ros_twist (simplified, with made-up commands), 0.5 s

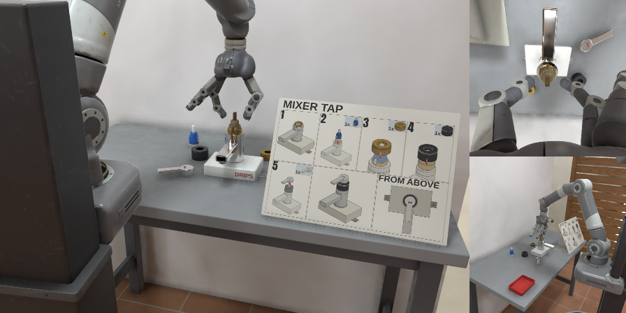R 558 -230 192, 0 0 -100, 12 99 0, 49, tips 0 -38 175, 30 125 157, 0 35 178, -30 125 157. Camera -601 -402 528, 92 13 -38, 15 -99 1

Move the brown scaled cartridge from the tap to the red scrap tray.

twist: {linear: {x: 0.000, y: 0.000, z: 0.000}, angular: {x: 0.00, y: 0.00, z: 0.00}}
gripper: {position: 0.034}
thumb: {thumb_x: 0.000, thumb_y: 0.011, thumb_z: 0.000}
index: {index_x: 0.000, index_y: 0.000, index_z: 0.000}
middle: {middle_x: 0.000, middle_y: -0.015, middle_z: 0.000}
ring: {ring_x: 0.000, ring_y: 0.000, ring_z: 0.000}
